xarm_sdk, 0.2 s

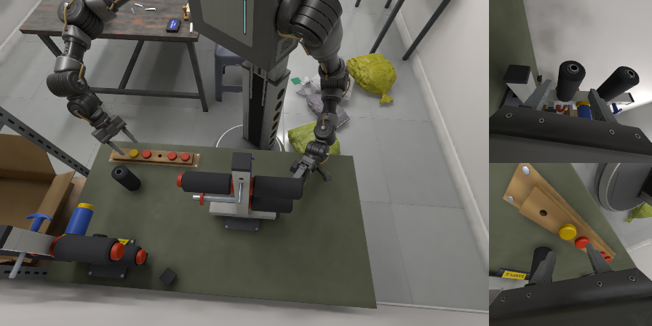R 582 -164 86, -5 50 -87, -100 -10 0, 58. L 343 449 151, 99 6 15, -14 -10 98, 71. Base. Camera 651 505 884, -35 -29 -89, -64 77 0
right.set_servo_cartesian([581.6, -163.8, 85.6, -179.8, 29.9, -84.3])
right.set_gripper_position(450)
left.set_servo_cartesian([342.8, 449.3, 150.6, 81.3, -5.4, 94.2])
left.set_gripper_position(549)
base.move(0.0, 0.0, 0.0)

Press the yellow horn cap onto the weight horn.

right.set_servo_cartesian([582.2, -162.9, 79.5, -179.8, 30.0, -84.4])
left.set_servo_cartesian([342.9, 449.5, 150.6, 81.3, -5.5, 94.1])
base.move(0.1, 0.0, 0.0)
